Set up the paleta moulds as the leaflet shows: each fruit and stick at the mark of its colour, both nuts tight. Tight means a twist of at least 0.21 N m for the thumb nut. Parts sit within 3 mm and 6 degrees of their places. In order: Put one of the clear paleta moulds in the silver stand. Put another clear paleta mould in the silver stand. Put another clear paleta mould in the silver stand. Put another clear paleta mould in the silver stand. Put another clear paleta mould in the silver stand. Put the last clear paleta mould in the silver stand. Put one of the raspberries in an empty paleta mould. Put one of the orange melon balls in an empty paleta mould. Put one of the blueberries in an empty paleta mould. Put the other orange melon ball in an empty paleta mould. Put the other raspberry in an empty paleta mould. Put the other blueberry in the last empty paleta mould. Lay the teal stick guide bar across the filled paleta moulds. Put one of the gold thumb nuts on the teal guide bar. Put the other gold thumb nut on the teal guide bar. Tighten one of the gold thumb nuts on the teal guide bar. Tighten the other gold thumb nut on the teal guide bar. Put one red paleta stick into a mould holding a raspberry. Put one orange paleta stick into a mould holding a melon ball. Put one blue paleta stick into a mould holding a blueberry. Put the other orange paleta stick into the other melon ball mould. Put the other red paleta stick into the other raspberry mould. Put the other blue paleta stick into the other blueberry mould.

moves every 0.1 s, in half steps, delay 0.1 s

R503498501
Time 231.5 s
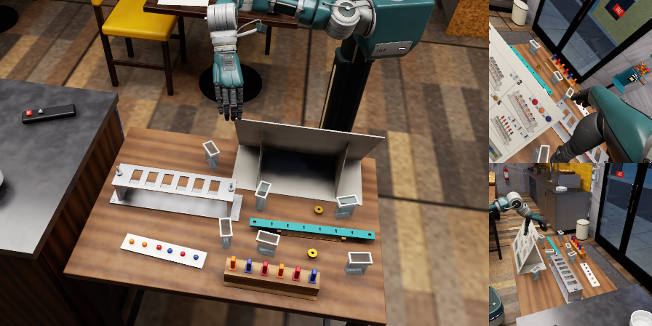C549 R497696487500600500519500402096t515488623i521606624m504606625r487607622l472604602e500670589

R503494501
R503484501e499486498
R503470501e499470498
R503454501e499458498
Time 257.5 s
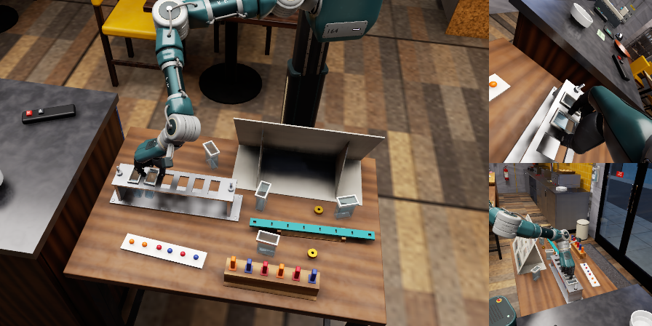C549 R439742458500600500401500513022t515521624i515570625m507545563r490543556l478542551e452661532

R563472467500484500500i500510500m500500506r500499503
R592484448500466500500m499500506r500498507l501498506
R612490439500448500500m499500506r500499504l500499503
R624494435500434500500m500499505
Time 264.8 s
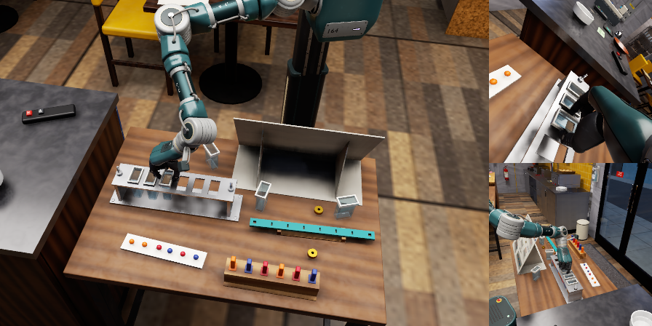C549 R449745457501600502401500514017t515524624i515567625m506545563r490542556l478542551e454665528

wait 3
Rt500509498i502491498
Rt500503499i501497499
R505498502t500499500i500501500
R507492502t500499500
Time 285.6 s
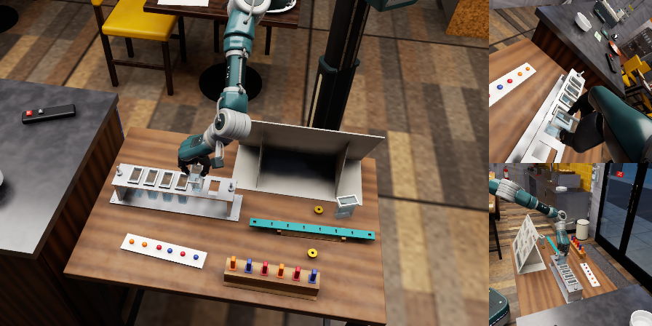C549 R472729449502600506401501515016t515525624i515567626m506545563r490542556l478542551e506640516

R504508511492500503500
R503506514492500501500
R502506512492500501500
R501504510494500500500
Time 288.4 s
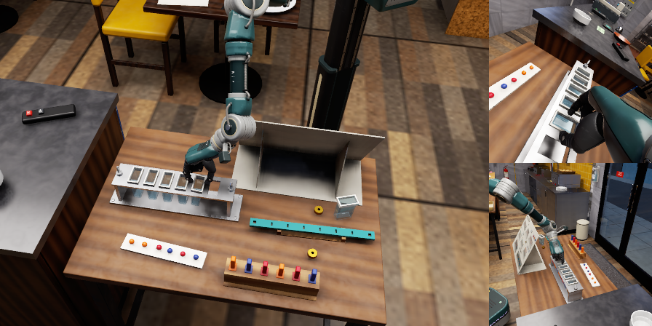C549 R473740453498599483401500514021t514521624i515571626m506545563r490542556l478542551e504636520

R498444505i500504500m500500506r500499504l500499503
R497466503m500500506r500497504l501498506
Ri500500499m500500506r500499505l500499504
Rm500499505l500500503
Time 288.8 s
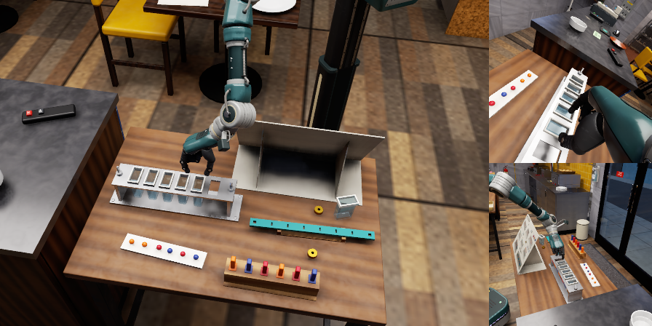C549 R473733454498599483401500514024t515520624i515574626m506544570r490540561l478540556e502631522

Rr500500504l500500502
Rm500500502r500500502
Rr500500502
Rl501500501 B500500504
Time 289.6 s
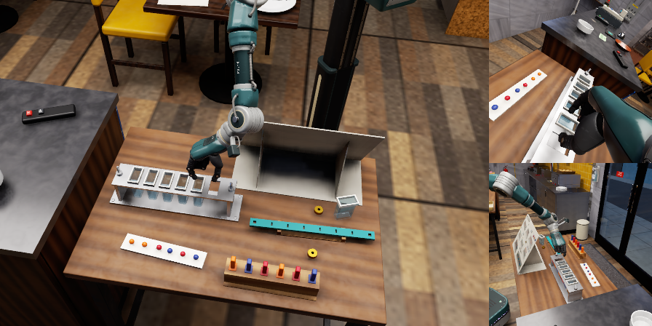C549 R484733443499599483400500506024t515520624i515574625m506543574r490540566l479540559e508631514

B500500570
B500500570
B500500565
B500500554
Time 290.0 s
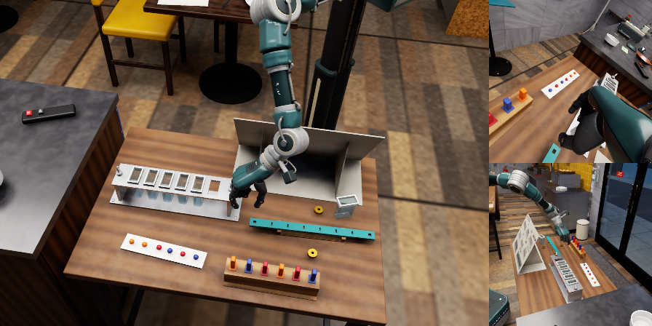C549 R512733423502599484401500489024t515520624i515574625m506543574r490540566l478539560e521631499

B500500539
B500500521
hold
hold
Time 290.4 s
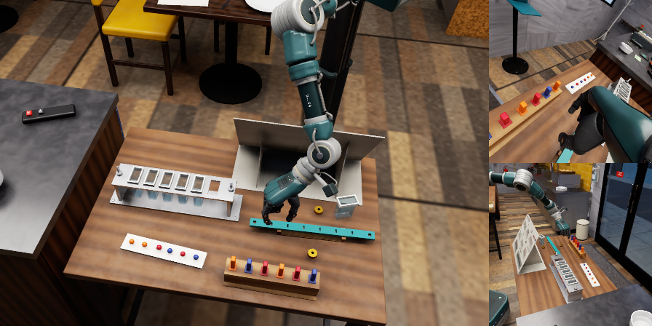C549 R529733415503599484402500479024t515520624i515574625m506543574r490540566l478539560e533631489

hold
hold
hold
R504496505t500498500i500501500
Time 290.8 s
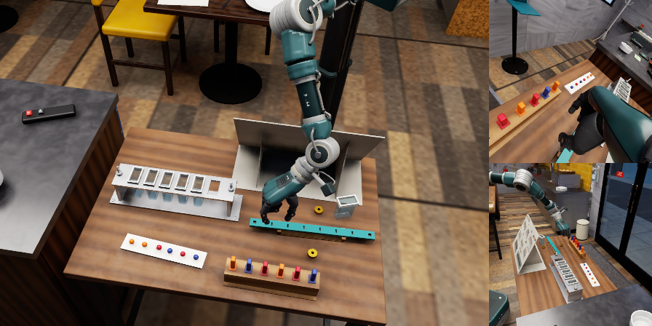C549 R528733415504599484402500480024t515520624i515574625m506543574r490540566l478539560e533631490

R519490512503506501500t500494500i500506500
R538482523507516502500
R565488534517540500500
R583500543527564499500
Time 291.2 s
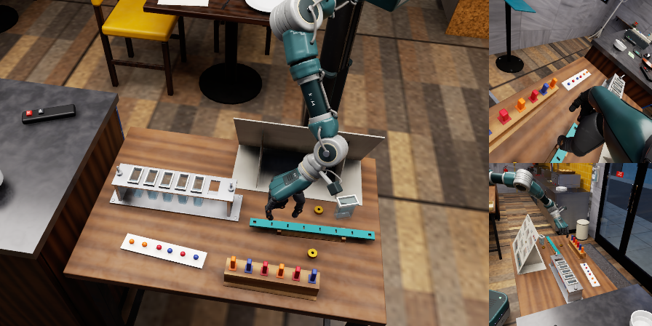C549 R535731419501599489400500492032t514514624i515580625m506543574r490540566l478539560e534633489

R594512545534580494500
R595516547539588490500
R592518550539592484500
R591520553536594477500
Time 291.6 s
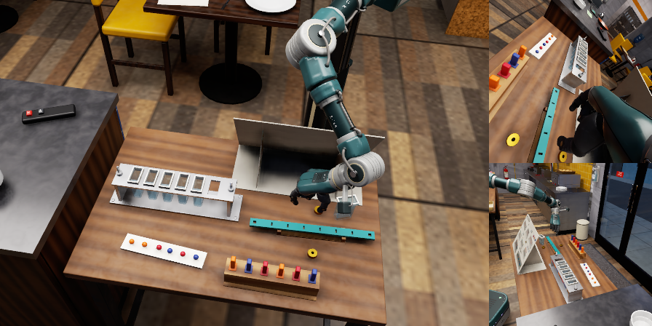C549 R554734429508599512413501549033t514514624i515580625m506543574r490540566l478539560e546649481

R588524556531594472500
R586526557527592467500
R581530556520582467500
R576532554513570472500
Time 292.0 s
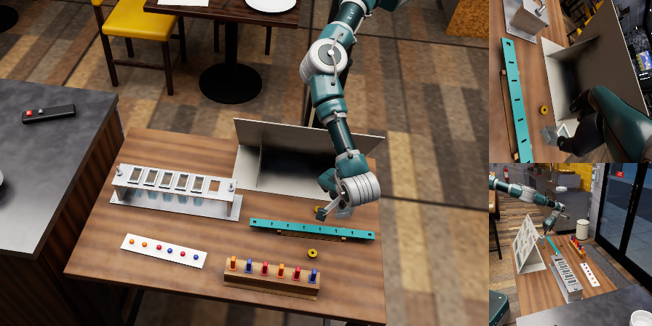C549 R573739440538591517458501591033t514514624i515580625m506543574r490540566l478539560e550658481

R561534542506546481500e486512514
R542530530503524490500e499512504
R522520515501508496500
hold
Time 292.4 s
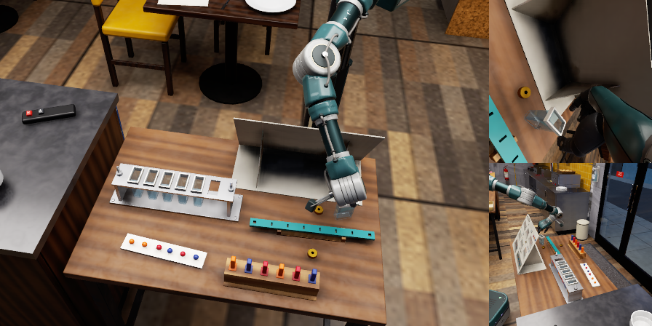C549 R583745445549587511479500598033t514514624i515580625m506543574r490540566l478539560e548659483

hold
hold
hold
hold
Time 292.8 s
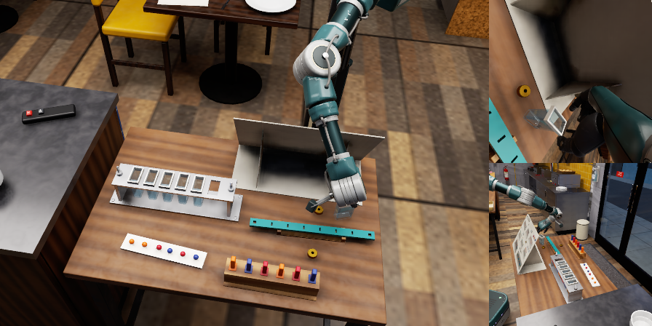C549 R582745445549586511479500598033t514514624i515580625m506543574r490540566l478539560e548659483

R499512504t501506500i500495500
R498524505
R499530504i500495500
R499524504t500504500i500496500
R501514504i500496500
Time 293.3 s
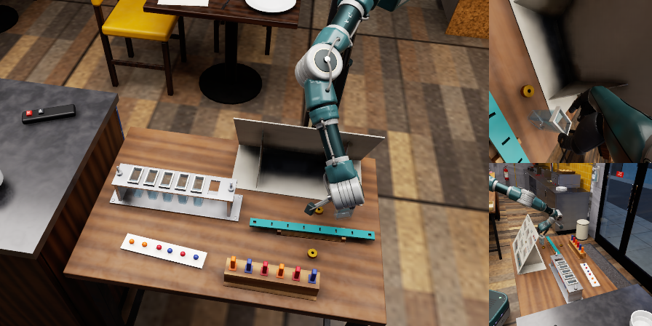C549 R582749445549586511479500598025t515519624i515575625m506543574r490540566l478539560e551663483

Rt500503500i500496500
Rt500503500i500496500
Rt500504500i500496500
Ri500496500
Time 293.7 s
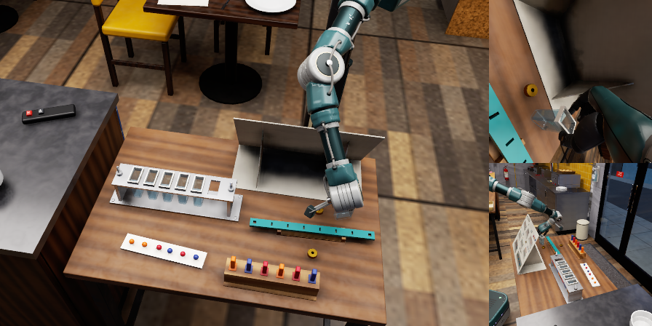C549 R582751446549586511479500598019t515523624i515570625m506543574r490540566l478539560e551664483

R499496504t500499500i500499500
R499480504t500503499i500497499
R501462504t500508498i501493498m500500497r500500498l501501498
R499452504t500512498i501490498r500500497
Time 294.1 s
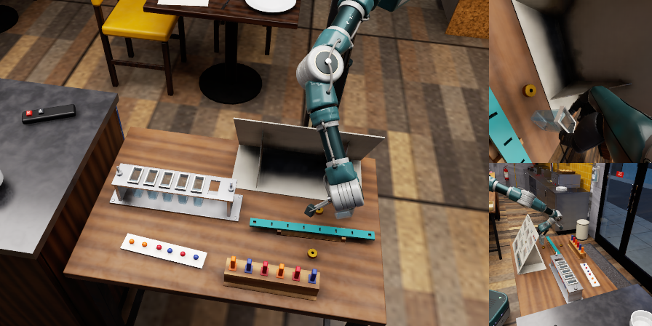C549 R582747445549586510479500598017t515524624i515569625m506543573r490540565l479539559e549661483

R499458504m500500497r500500497l501500497
R499474504t501510498i501490498m500500497r500500497l500500497
R501488504t501510498m500500497r500500497
Rm500500497r500500497l500500498
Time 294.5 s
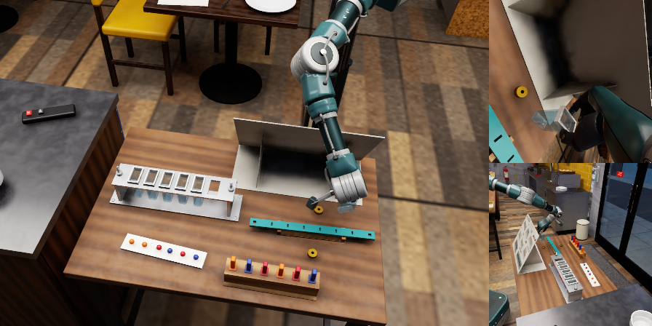C549 R582742446549586510479500598016t515525624i515569625m506544569r490540561l479540556e546657483

Rm500500497r500500497l501501498
R499496503500498500500
R495482498500488500500m500500497r500501497l500501498
R490464491500476500500
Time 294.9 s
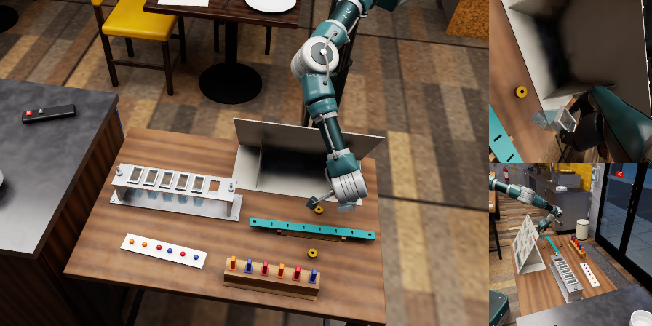C549 R582741445549586512476500597016t515525624i515569625m507544566r490540558l479541553e547657483

R487456481499454498500
R483458476500436500500m500501498r499501499l500501498
R481458471500420500500
R478458467500412500500e551492471
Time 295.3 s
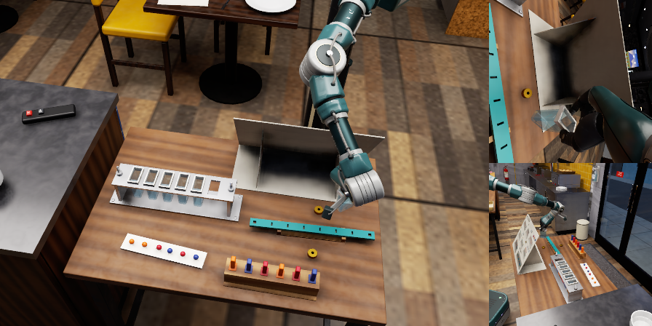C549 R578732440541586530439501579016t515525624i515569625m507544563r490542557l478542551e554657479

R477458466500408500500r500502499e543480472
R475458466499408503500e525472481
R476460468499408503500e509474488
R474464469498410501500
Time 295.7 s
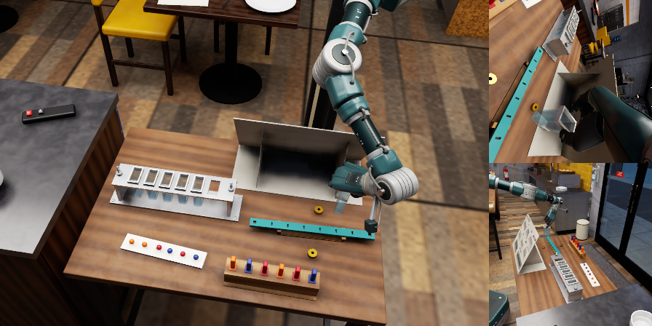C549 R572724433515586548404501528016t515525624i515569625m507545563r490543556l478542551e558652475

R474468469500422500500
R475474471500436500500
R479490476500458500500
R483502483498476501500
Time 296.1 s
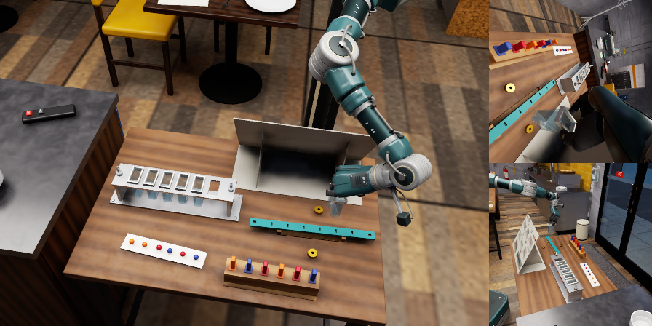C549 R566719427492586550402501483016t515525624i515569625m507545563r490543556l478542550e555648476

R491506493
R497502499
hold
hold
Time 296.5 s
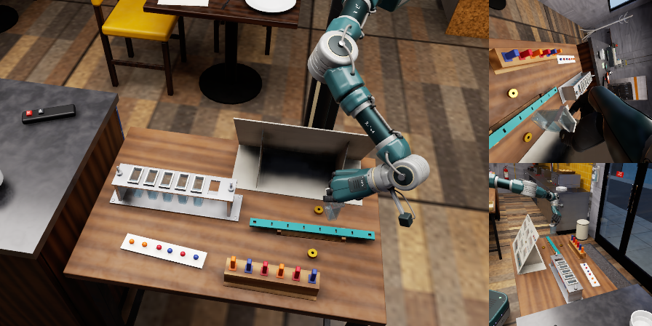C549 R565720425490587549402501479016t515525624i515569625m507545563r490543556l478542550e555648476

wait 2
R499498504
R500500506
hold
R499498504
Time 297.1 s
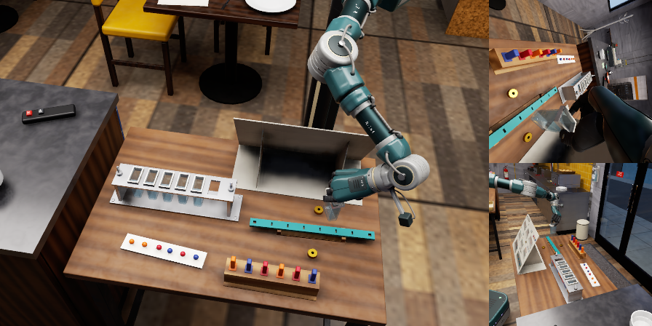C549 R565721425490587549402501479016t515525624i515569625m507545563r490543556l478542550e555648476

hold
hold
B500498496
B499491485
B497482469
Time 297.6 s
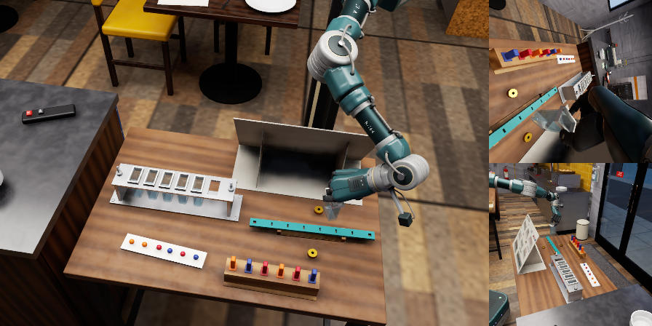C549 R565721425490587549402501479016t515525624i515569625m507545563r490543556l478542550e555648476

B495472454
B493465442
B492460435
B492460433
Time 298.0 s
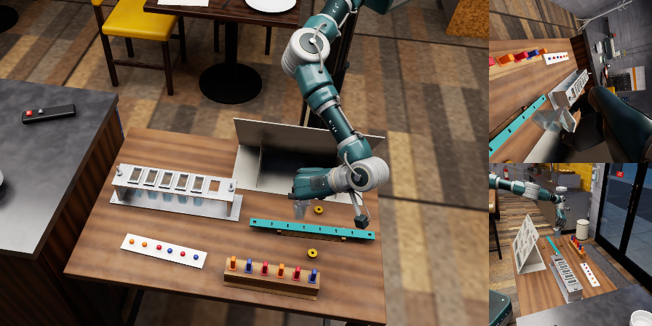C549 R532721426497587550400501493016t515525624i515569625m507545563r490543556l478542550e525648479

B493462436
B494466443
B495472454
B496481468
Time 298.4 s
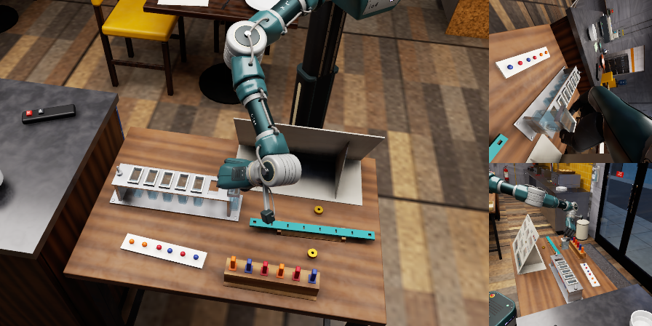C549 R491721434506587549401501510016t515525624i515569625m507545563r490543556l478542550e495648486

B498491484
hold
hold
hold
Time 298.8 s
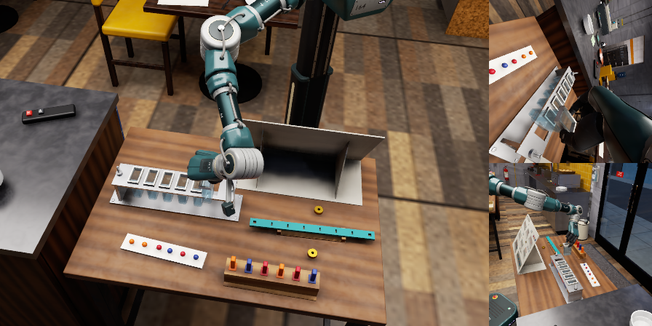C549 R482720437508587549401501515016t515525624i515569625m507545563r490543556l478542550e490648488

hold
hold
hold
hold
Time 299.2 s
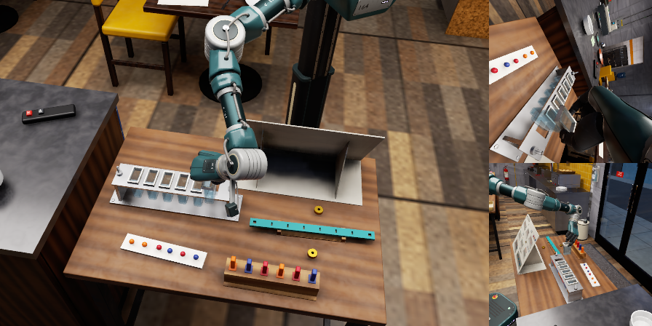C549 R482721437508587549401501514016t515525624i515569625m507545563r490543556l478542550e491648488

hold
R500492513503500497500
R498490524510500492500
R496502542520500484500
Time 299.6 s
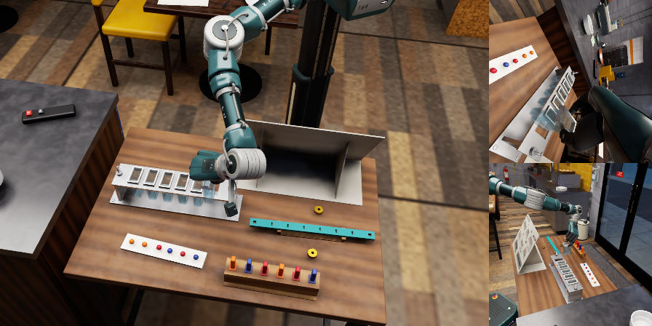C549 R482720438509586550401502514016t515525624i515569625m507545563r490543556l478542550e490648489

R495522551527500480500
R496534544525498481500
R499532528517498488500
R501520515
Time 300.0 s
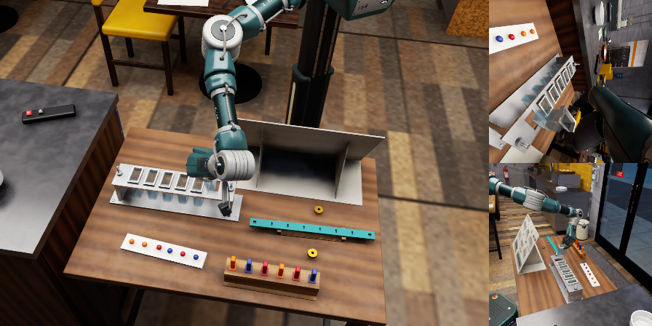C549 R481724447519575564402512515016t515525624i515569625m507545563r490543556l478542550e490650489

R503506508502500499500
hold
hold
hold
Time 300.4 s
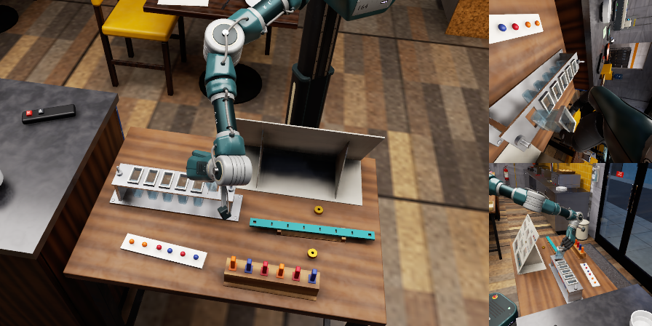C549 R481726448519573565402512515016t515525624i515569625m507545563r490543556l478542550e490651489

hold
R501502504
R501506504
R501508504
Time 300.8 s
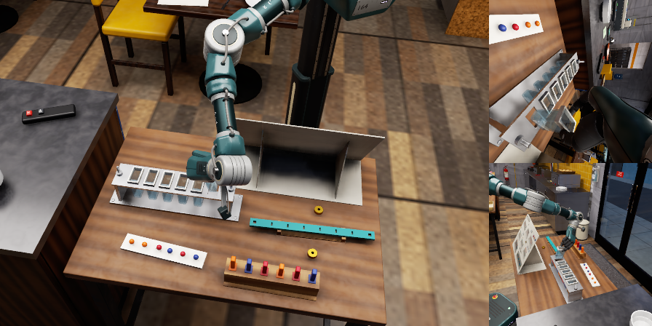C549 R481726448519573565402513515016t515525624i515569625m507545563r490543556l478542550e491651488

R499506504
R499504504501500502500
R503504503500500506500
R509504501502500512500
